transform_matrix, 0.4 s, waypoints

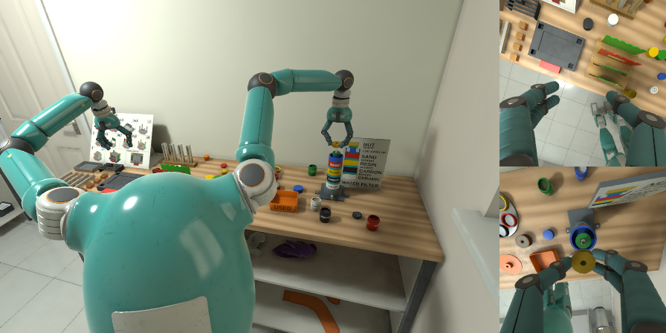R 363 -607 259, 0 -1 -100, -53 -85 0, 27, tips 0 -23 145, 12 21 147, -12 21 146. L 546 245 284, 25 -5 -97, -16 -99 1, 70, tips 0 44 145, 12 -43 146, -12 -43 146. Base. Camera -528 -148 708, 87 -11 -49, -16 -99 -6
right matrix: 0.846 -0.533 0.003 0.363 -0.533 -0.846 -0.007 -0.607 0.006 0.004 -1.000 0.259; gripper: 0.027; thumb: 0.000 -0.023 0.145; index: 0.012 0.021 0.147; middle: -0.012 0.021 0.146
left matrix: 0.955 -0.161 0.251 0.546 -0.154 -0.987 -0.047 0.245 0.255 0.006 -0.967 0.284; gripper: 0.070; thumb: 0.000 0.044 0.145; index: 0.012 -0.043 0.146; middle: -0.012 -0.043 0.146
base: 0.000 0.000 0.000

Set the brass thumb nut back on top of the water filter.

right matrix: 0.845 -0.534 0.003 0.372 -0.534 -0.845 -0.008 -0.613 0.007 0.005 -1.000 0.252; gripper: 0.012; thumb: 0.000 -0.008 0.140; index: 0.012 0.009 0.143; middle: -0.012 0.010 0.142
left matrix: 0.955 -0.161 0.251 0.546 -0.154 -0.987 -0.047 0.245 0.255 0.007 -0.967 0.284; thumb: 0.000 0.044 0.146; index: 0.012 -0.042 0.146; middle: -0.012 -0.042 0.146
